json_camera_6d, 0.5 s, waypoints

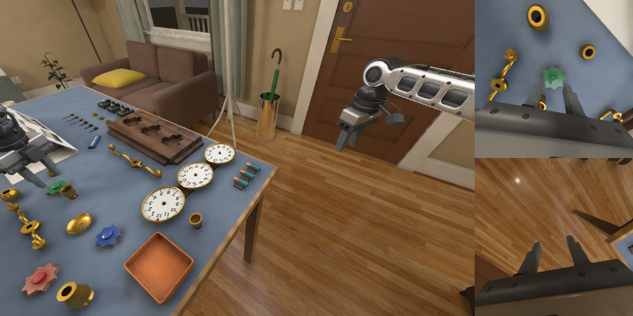R 333 -42 555, 0 74 67, -88 32 -35, 50. L -544 56 520, 0 74 67, 16 -66 73, 37. Base. Camera 444, 0 -74 -67
{"right": {"position": [0.333, -0.042, 0.555], "rotation": [0.473, 0.594, -0.650, -0.881, 0.316, -0.352], "gripper": 0.050}, "left": {"position": [-0.544, 0.056, 0.520], "rotation": [-0.988, -0.103, 0.118, 0.157, -0.665, 0.730], "gripper": 0.037}, "base": [0.000, 0.000, 0.000]}

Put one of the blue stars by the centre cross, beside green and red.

{"right": {"position": [0.333, -0.042, 0.555], "rotation": [0.473, 0.593, -0.651, -0.881, 0.316, -0.353], "gripper": 0.050}, "left": {"position": [-0.544, 0.077, 0.537], "rotation": [-0.988, -0.103, 0.119, 0.157, -0.664, 0.731], "gripper": 0.037}, "base": [0.000, 0.000, 0.000]}
